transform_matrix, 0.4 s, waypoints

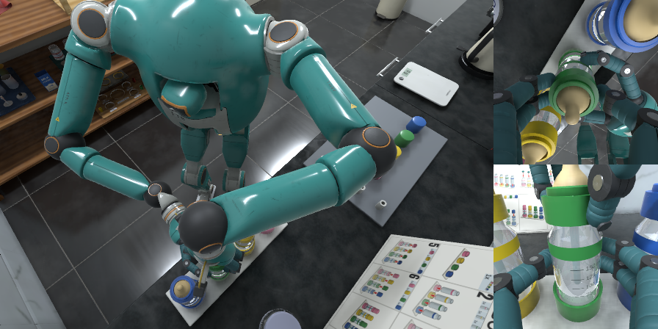R 517 149 881, 59 81 -8, 81 -59 1, 46, tips 0 -32 145, 12 32 146, -12 32 146. L 522 151 936, 1 -1 -100, -6 -100 1, 43, tips 0 29 145, 12 -30 146, -12 -31 147. Base. Camera 624 222 1536, -51 -6 -86, -17 99 3
right matrix: 0.037 0.809 0.587 0.517 0.067 -0.588 0.806 0.149 0.997 0.009 -0.076 0.881; gripper: 0.046; thumb: 0.000 -0.032 0.145; index: 0.012 0.032 0.146; middle: -0.012 0.032 0.146
left matrix: 0.998 -0.062 0.008 0.522 -0.062 -0.998 -0.007 0.151 0.008 0.007 -1.000 0.936; gripper: 0.043; thumb: 0.000 0.029 0.145; index: 0.012 -0.030 0.146; middle: -0.012 -0.031 0.147
base: 0.000 0.000 0.000

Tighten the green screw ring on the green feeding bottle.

right matrix: 0.041 0.811 0.583 0.517 0.069 -0.585 0.808 0.149 0.997 0.007 -0.080 0.880; gripper: 0.031; thumb: 0.000 0.001 0.132; index: 0.012 0.005 0.138; middle: -0.012 0.006 0.139
left matrix: 0.860 -0.510 0.004 0.522 -0.509 -0.860 -0.010 0.151 0.008 0.007 -1.000 0.936; gripper: 0.028; thumb: 0.000 -0.002 0.131; index: 0.012 -0.003 0.137; middle: -0.012 -0.003 0.138
